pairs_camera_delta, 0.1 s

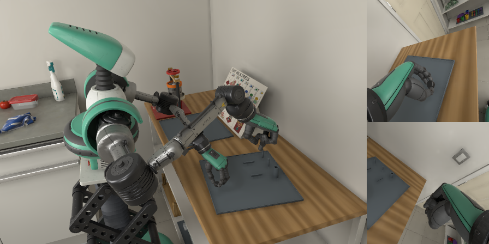R 234 77 911, 8 90 43, 96 -18 20, 0, tips 21 44 80, 17 48 124, 6 44 74, -10 40 66, -23 39 60. L 134 239 1195, 9 89 44, -83 -18 53, 14, tips 15 -31 124, 24 -61 125, 6 -59 125, -10 -43 56, -22 -42 51. Base. Camera 816, -8 -89 -44

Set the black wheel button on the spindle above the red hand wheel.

R: position x=+0 y=+0 z=+0 rotation rx=-0.1 ry=+0.0 rz=+0.0 thumb thumb_x=+0 thumb_y=+0 thumb_z=+0 index index_x=+0 index_y=-1 index_z=+1 middle middle_x=+0 middle_y=+0 middle_z=+0 ring ring_x=+0 ring_y=+0 ring_z=+0 little little_x=+0 little_y=+0 little_z=+0 | L: position x=-7 y=-42 z=+43 rotation rx=-0.1 ry=-4.1 rz=-1.5 grip=-14 thumb thumb_x=+2 thumb_y=-13 thumb_z=-4 index index_x=-2 index_y=+9 index_z=-3 middle middle_x=+0 middle_y=+5 middle_z=-2 ring ring_x=+0 ring_y=+0 ring_z=+0 little little_x=+1 little_y=+1 little_z=+0 | base forward=+0 left=+0 turn_left=+0.0
